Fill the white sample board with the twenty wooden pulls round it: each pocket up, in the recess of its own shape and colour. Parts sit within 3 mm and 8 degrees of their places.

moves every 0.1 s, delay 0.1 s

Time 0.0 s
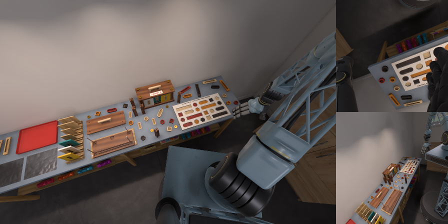C561 R640721366500600500401500513152t500408676i530590678m500590678r470590678e617544330

hold
R500501500
R500505500e500505500
R500511500e500511500
R500517500e499517499
R500521500e499521499
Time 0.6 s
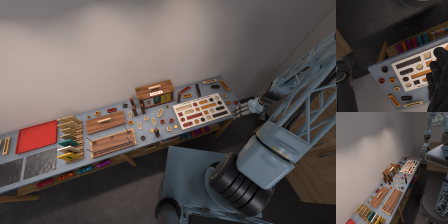C561 R640721366500600500401500513152t500408676i530590678m500590678r470590678e617545331

R500525500e500525500
R500529500e502528502
R500529500e502527503
R500525500e501524502
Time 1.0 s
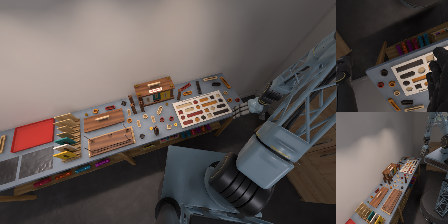C561 R640722367500600500401500513152t500408676i530590678m500590678r470590678e617545331

R500521500e500521500
R499521499e500521500
R500521499e500521500
R500520500e500520500
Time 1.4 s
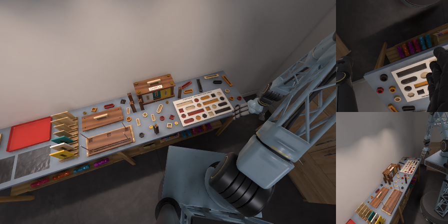C561 R640723367500600500401500513152t500408676i530590678m500590678r470590678e617546331

R500520500e500520499
R500521500e500522500
R500521500e499522500
R500522500e500522500
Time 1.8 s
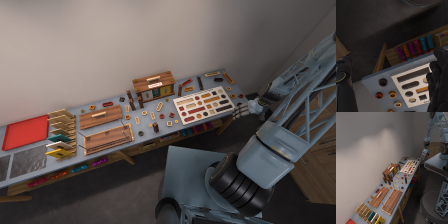C561 R640723366500600500401500513152t500408676i530590678m500590678r470590678e617546331

R499522500e500522500
R500521500e500521499
R500521500e500522500
R500521500e500521500
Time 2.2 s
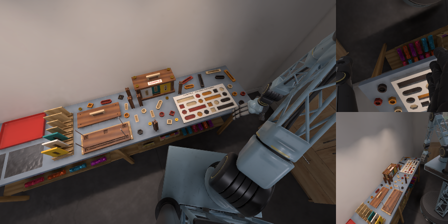C561 R640723366500600500401500513152t500408676i530590678m500590678r470590678e617546331

R500521500e500521500
R500521500e500521500
R500520499e500521500
R500520500e499520500
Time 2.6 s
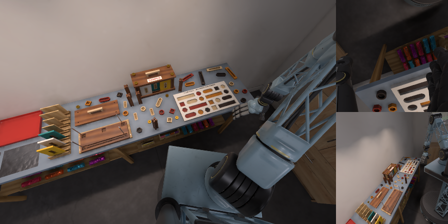C561 R640723367500600500401500513152t500408676i530590678m500590678r470590678e617546331

R500517500e498518498
R500513500e498515496
R500506500
hold
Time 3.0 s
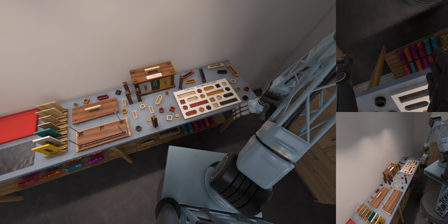C561 R640722366500600500401500513152t500408676i530590678m500590678r470590678e617545330

hold
hold
hold
R499500501
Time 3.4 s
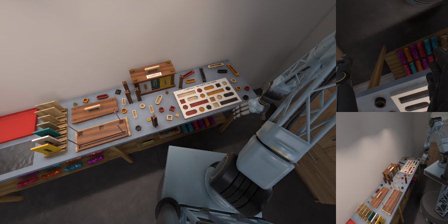C561 R640721366500600500401500513152t500408676i530590678m500590678r470590678e617544330

R493498510500499500500t500503500i500497500m500497500r500497500
R486496523t500507500i500493500m500493500r500493500
R477493540500498500500t500510500i500490500m500490500r500490500
R472492550500497500500t500511500i500489500m500489500r500489500
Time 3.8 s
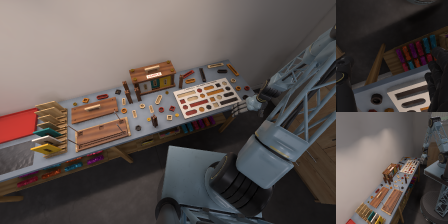C561 R636720372500600500401500512149t500412677i530585679m500585679r470585679e614544332

R470491552500496500500t500509499i500490499m500490499r500490499
R472492549500496500500t500508499i500489499m500489499r500489499
R475494543t500506499i500489499m500489499r500489499
R478496538500498500500t500506500i500489500m500489500r500489500
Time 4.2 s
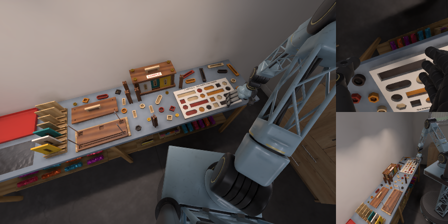C561 R625716392500600500400500507124t500423676i530571678m500571678r470571678e605545340

R480496535501498500500t500507500i500489500m500489500r500489500
R480496534501497500500t500508500i500489500m500489500r500489500e483507514
R480497534t500509500i500489500m500489500r500489500
R480498535500498500500t500510499i500488500m500488500r500488500
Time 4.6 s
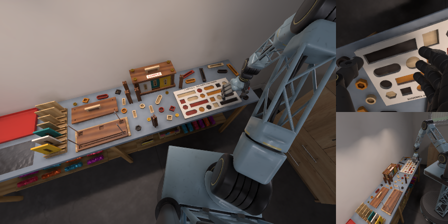C561 R616715406500600500400500504104t500430676i530558678m500558678r470558678e598548346

R480498536500498500500t500510500i500488501m500488501r500488501
R480499535500497500500t500510500i500488500m500488500r500488500
R480500535t500510500i500488500m500488500r500488500
R480501535501498500500t500511500i500488500m500488500r500488500
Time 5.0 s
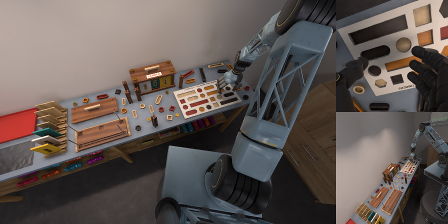C561 R608714420500600499400500501080t500441676i530545678m500545678r470545678e592552352

R481501535501498500500t500510500i500490500m500490500r500490500
R480501535501497500500t500511500i500495500m500495500r500495500
R480502535t500511500i500496500m500496500r500496500
R480503535500498500500t500512500i500498500m500498500r500498500
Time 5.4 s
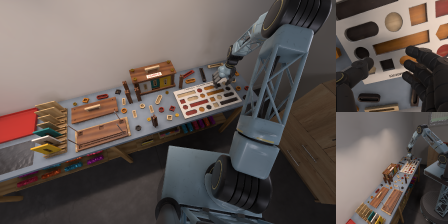C561 R600715434500600500400500498059t500452676i530534678m500534678r470534678e587558358

R480504534500498500500t500508500i500499500m500499500r500499500
R480504535501497500500t500505499i500496499m500496499r500496499
R480504534t500501500i500499500m500499500r500499500
R480504535501498500500t500503500
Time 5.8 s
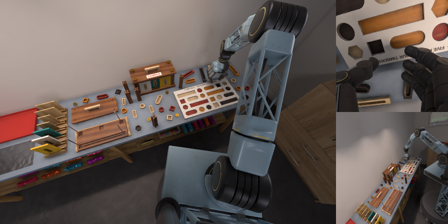C561 R592716448500600500400500495047t500461676i530532678m500532678r470532678e582566364

R480505535500498500500t500504500i500499500m500499500r500499500
R480506534500497500500t500511498i500495499m500495499r500495499e484527516
R482506531t500502500i500501500m500501500r500501500
R484505527501498500500
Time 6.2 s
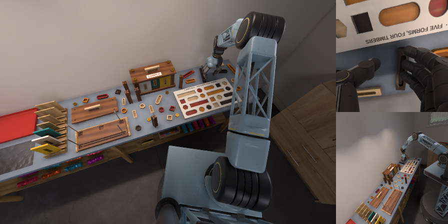C561 R583718462500600499400500492039t500467675i530529677m500529677r470529677e577577370

R487504523
R490504519501499500500
R492505514501499500500
R495506509
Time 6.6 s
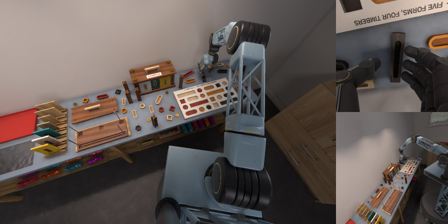C561 R578720471500600499401500490043t500465676i530532678m500532678r470532678e573586375

R498507504
R499507501
hold
R500501500
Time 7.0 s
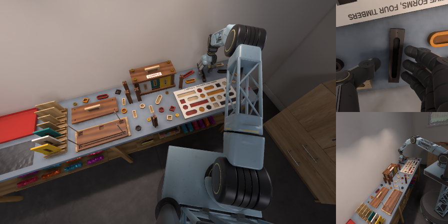C561 R577723472500600500401500489044t500465676i530532678m500532678r470532678e572590376

hold
hold
R501503501
R502507502
R502511502500500499500
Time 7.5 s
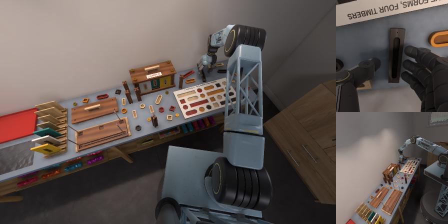C561 R577724473500600500401500489044t500465676i530532678m500532678r470532678e572590376

R502511501
R500509500
R501505500
R500503500
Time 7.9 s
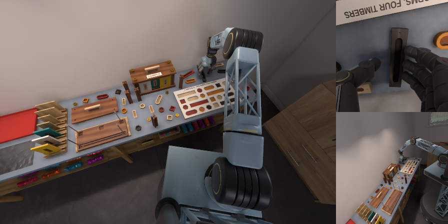C561 R578728473500600500401501489044t500465676i530532678m500532678r470532678e572594377

hold
hold
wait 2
R500502500
R500503500
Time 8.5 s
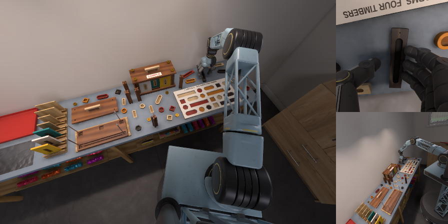C561 R578728473501600500401501489044t500465676i530532678m500532678r470532678e572594377

R500504500
R500500500
hold
hold
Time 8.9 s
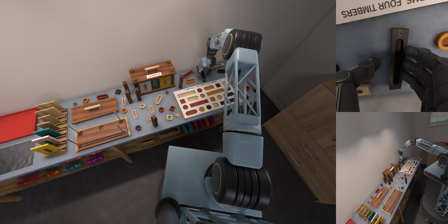C561 R578729473500600500401500489044t500465676i530532678m500532678r470532678e572595377

hold
hold
hold
R500495500
R500491500
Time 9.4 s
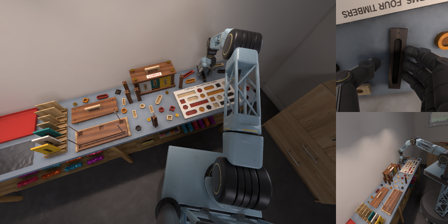C561 R578729473501600500401501489044t500465676i530532678m500532678r470532678e572595377

R501486500
R501485499
R500486500
R499491500
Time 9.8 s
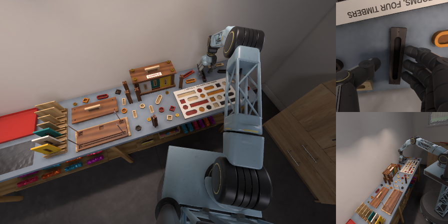C561 R578724473501600500401501489044t500465676i530532678m500532678r470532678e572591376

R500495500
hold
hold
hold
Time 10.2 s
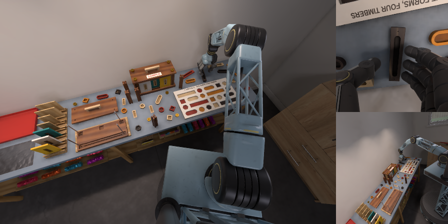C561 R578722473501600500401501489044t500465676i530532678m500532678r470532678e572589376

R499492500
R498486501
R495491502500499501500
R492506502
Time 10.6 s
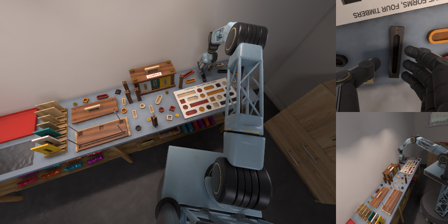C561 R578718474501600501401501489044t500465676i530532678m500532678r470532678e572588376

R493516502
R495516501
R498510500
hold
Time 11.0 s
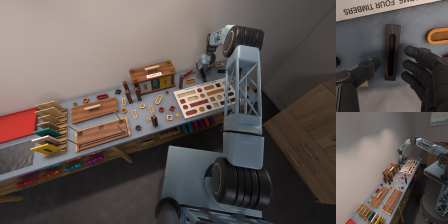C561 R575723474500600500401500489044t500465676i530532678m500532678r470532678e571591377

hold
hold
R501503500
R502507500500501500500
R502510500
